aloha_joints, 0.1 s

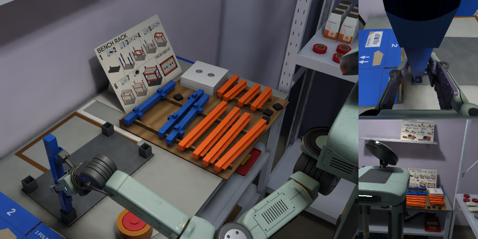R joints -79 84 66 75 94 65 11, 834 419 172, 73 -4 -68, -5 -100 1, 38. Torso joints 618. Base. Camera 134 876 1043, 42 -65 -63, -83 -56 2
[-1.384, 1.465, 1.145, 1.306, 1.633, 1.137, 0.199, 0.32, 0.618, 0.000, 0.000, 0.000]

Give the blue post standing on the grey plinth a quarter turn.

[-1.384, 1.465, 1.145, 1.306, 1.633, 1.137, 0.199, 0.12, 0.618, 0.000, 0.000, 0.000]
